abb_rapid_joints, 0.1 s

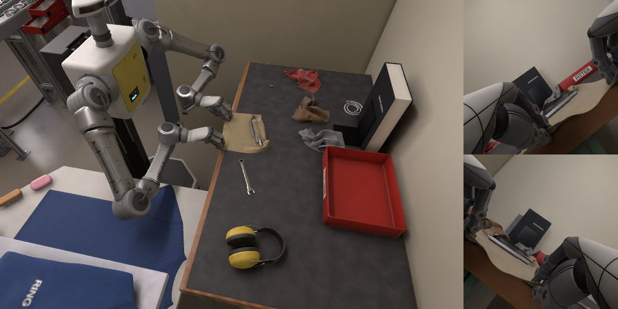R joints 34 46 -84 132 -44 -84 93, 508 -92 927, 69 10 -72, 71 11 70, 0, tips 18 45 133, 25 59 135, 6 58 134, -11 55 132. L joints 47 43 -97 131 -40 -97 101, 506 69 928, 69 -8 -72, -71 9 -70, 0, tips 17 -45 136, 27 -56 136, 7 -56 137, -11 -52 132. Torso joints 718. Base. Camera 727 -835 1820, -14 61 -78, 98 21 -1
T_ROB_R: MoveAbsJ [34.0,46.1,-83.5,131.7,-44.3,-84.1,92.8], vmax, fine, tool0;
T_ROB_R: g_MoveTo 0.0;
T_ROB_R: Set_thumb [17.7,45.0,132.8];
T_ROB_R: Set_index [24.8,58.7,135.0];
T_ROB_R: Set_middle [6.5,58.0,133.9];
T_ROB_R: Set_ring [-11.3,55.0,131.7];
T_ROB_L: MoveAbsJ [47.4,42.6,-97.4,131.4,-40.2,-97.2,101.2], vmax, fine, tool0;
T_ROB_L: g_MoveTo 0.0;
T_ROB_L: Set_thumb [17.4,-44.5,135.8];
T_ROB_L: Set_index [26.6,-55.8,136.3];
T_ROB_L: Set_middle [6.6,-56.1,136.6];
T_ROB_L: Set_ring [-11.2,-51.7,131.8];
Set_torso [718.0];
Set_base [0.0,0.0,0.0];

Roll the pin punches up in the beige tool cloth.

T_ROB_R: MoveAbsJ [34.8,46.2,-82.8,132.8,-41.2,-84.6,91.6], vmax, fine, tool0;
T_ROB_R: Set_thumb [17.2,47.3,132.3];
T_ROB_R: Set_index [24.3,55.9,134.0];
T_ROB_R: Set_middle [6.4,58.0,133.6];
T_ROB_R: Set_ring [-11.3,54.9,131.7];
T_ROB_L: MoveAbsJ [47.8,43.0,-96.6,132.3,-37.8,-97.0,100.5], vmax, fine, tool0;
T_ROB_L: g_MoveTo 0.2;
T_ROB_L: Set_thumb [19.2,-56.9,132.3];
T_ROB_L: Set_index [23.9,-46.9,133.6];
T_ROB_L: Set_middle [5.8,-51.0,134.2];
T_ROB_L: Set_ring [-11.2,-51.6,131.8];
Set_base [-0.2,0.0,0.0];
